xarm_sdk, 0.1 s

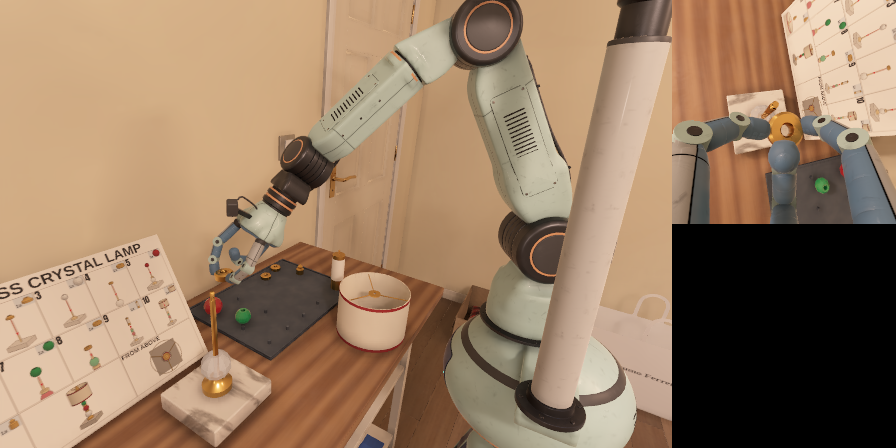R 468 310 275, 30 52 -80, 81 -58 -7, 28, tips 0 -22 136, 18 15 149, 18 -10 95. Base. Camera 13 726 612, 46 -81 -35, -86 -51 7
arm.set_servo_cartesian([468.4, 310.4, 275.1, -175.3, -36.7, 52.0])
arm.set_gripper_position(169)
arm.move_thumb(0.0, -22.3, 136.2)
arm.move_index(17.6, 15.3, 149.3)
arm.move_middle(17.9, -10.2, 95.3)
base.move(0.0, 0.0, 0.0)

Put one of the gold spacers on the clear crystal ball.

arm.set_servo_cartesian([469.1, 331.5, 272.2, -177.1, -37.3, 53.0])
arm.set_gripper_position(80)
arm.move_thumb(0.0, -16.3, 133.3)
arm.move_index(9.2, 4.9, 145.0)
arm.move_middle(17.8, -10.2, 95.6)
base.move(-0.1, 0.1, 0.0)
